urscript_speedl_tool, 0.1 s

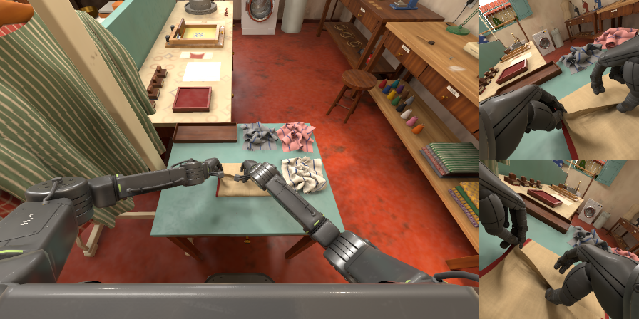R 18 668 395, -27 96 2, -1 -2 100, 36, tips 12 15 104, 20 63 105, 5 64 106, -8 34 56, -18 33 50. L -80 657 397, 31 95 1, 0 1 -100, 0, tips 14 -50 98, 20 -48 106, 4 -33 98, -8 -36 47, -18 -35 43. Base. Head 0 54. Camera 1500, 0 82 58, 100 0 0

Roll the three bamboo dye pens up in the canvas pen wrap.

speedl(in_tool([-0.002, 0.018, 0.012, 0.00, 0.00, 0.00]), a=5) # right
rq_move(143) # right
set_thumb([0.000, 0.000, 0.000]) # right
set_index([0.000, 0.000, 0.000]) # right
set_middle([0.000, 0.000, 0.000]) # right
set_ring([0.000, 0.000, 0.000]) # right
set_little([0.000, 0.000, 0.000]) # right
speedl(in_tool([-0.006, -0.011, 0.014, 0.00, 0.00, 0.00]), a=5) # left
rq_move(255) # left
set_thumb([0.000, 0.000, 0.000]) # left
set_index([0.000, 0.000, 0.000]) # left
set_middle([0.000, 0.000, 0.000]) # left
set_ring([0.000, 0.000, 0.000]) # left
set_little([0.000, 0.000, 0.000]) # left
set_base([0.000, 0.000, 0.00])
set_head([0.00, 0.00])
